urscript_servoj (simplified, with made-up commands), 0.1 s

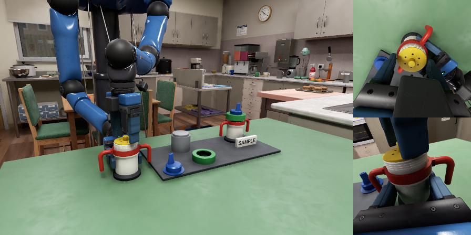R joints -18 -8 82 -107 -25 -68, 564 -153 46, 98 -10 -14, -11 -99 0, 65. L joints -37 47 50 0 -97 -36, 565 -152 123, 0 0 -100, -96 -29 0, 68. Torso joints 723. Camera 1127 -340 326, -81 52 -25, 54 84 1
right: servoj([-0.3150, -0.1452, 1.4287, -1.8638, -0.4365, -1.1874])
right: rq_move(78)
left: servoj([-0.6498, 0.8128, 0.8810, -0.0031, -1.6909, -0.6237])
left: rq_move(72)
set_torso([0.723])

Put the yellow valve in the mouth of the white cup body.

right: servoj([-0.3151, -0.1442, 1.4266, -1.8659, -0.4379, -1.1894])
right: rq_move(100)
left: servoj([-0.6496, 0.8137, 0.8850, -0.0031, -1.6959, -0.6238])
